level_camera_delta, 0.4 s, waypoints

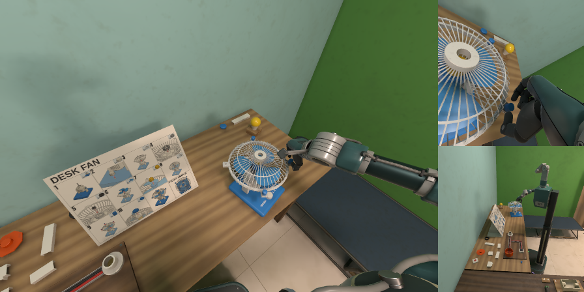R 269 539 392, 9 100 0, -4 0 100, 13, tips 18 27 107, 18 66 108, 6 43 73, -10 40 63, -21 39 58. Base. Camera 723, 0 75 66, 100 0 0

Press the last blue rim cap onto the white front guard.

R500475500500500500504t499497500i499503500m500500501r500500503l500500501 B500500500
